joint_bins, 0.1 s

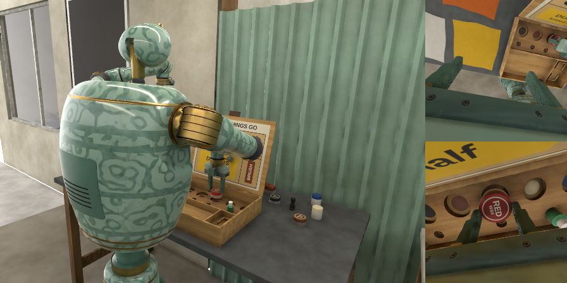R joints 74 5 -91 66 100 -94 92, 493 2 77, 0 0 -100, 1 -100 0, 53. L joints 120 56 -93 99 155 -132 93, 450 308 419, 0 0 -100, 0 -100 0, 110. Torso joints 383. Base. Camera -514 -686 599, 79 56 -23, 59 -81 4

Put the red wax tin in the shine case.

128 128 128 128 128 128 128 111 128 128 128 128 128 128 128 255 128 128 128 128
